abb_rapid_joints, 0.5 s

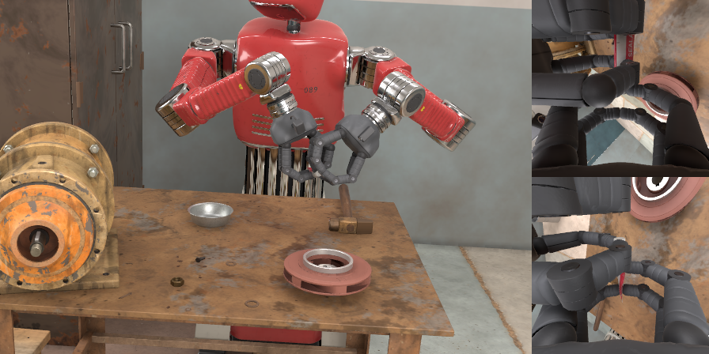R joints 95 6 -50 68 73 -93 127, 693 59 174, 5 47 -88, 27 -86 -44, 4, tips 18 -9 130, 18 11 130, -18 9 131, -18 -7 131. L joints 92 28 -52 77 86 -69 -46, 758 60 196, 30 -67 -67, 3 71 -70, 6, tips 20 13 130, 18 -9 131, -18 -6 130, -18 6 130. Torso joints 128. Camera 2022 -14 561, -96 -2 -28, -4 100 5
T_ROB_R: MoveAbsJ [95.0,6.1,-50.0,67.9,73.2,-92.9,127.0], vmax, fine, tool0;
T_ROB_R: g_MoveTo 4.1;
T_ROB_R: Set_thumb [18.2,-9.2,130.4];
T_ROB_R: Set_index [18.4,10.9,129.9];
T_ROB_R: Set_middle [-18.4,9.1,130.7];
T_ROB_R: Set_ring [-18.4,-6.9,130.7];
T_ROB_L: MoveAbsJ [91.9,27.9,-51.9,76.9,86.5,-69.4,-46.5], vmax, fine, tool0;
T_ROB_L: g_MoveTo 6.3;
T_ROB_L: Set_thumb [19.5,12.9,130.4];
T_ROB_L: Set_index [18.4,-9.5,131.4];
T_ROB_L: Set_middle [-18.4,-5.9,130.0];
T_ROB_L: Set_ring [-18.4,5.9,129.6];
Set_torso [127.5];

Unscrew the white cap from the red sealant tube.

T_ROB_R: MoveAbsJ [84.4,7.6,-35.8,64.0,88.4,-85.8,110.1], vmax, fine, tool0;
T_ROB_R: g_MoveTo 0.0;
T_ROB_R: Set_thumb [18.2,6.5,119.6];
T_ROB_R: Set_index [18.4,-12.4,111.9];
T_ROB_R: Set_middle [-18.4,-19.9,104.8];
T_ROB_R: Set_ring [-18.4,20.3,107.6];
T_ROB_L: MoveAbsJ [77.1,25.4,-35.7,70.9,106.7,-62.1,-72.6], vmax, fine, tool0;
T_ROB_L: g_MoveTo 20.6;
T_ROB_L: Set_thumb [19.1,20.9,130.2];
T_ROB_L: Set_index [18.4,-18.2,130.3];
T_ROB_L: Set_middle [-18.4,-15.0,129.7];
T_ROB_L: Set_ring [-18.4,15.2,129.4];
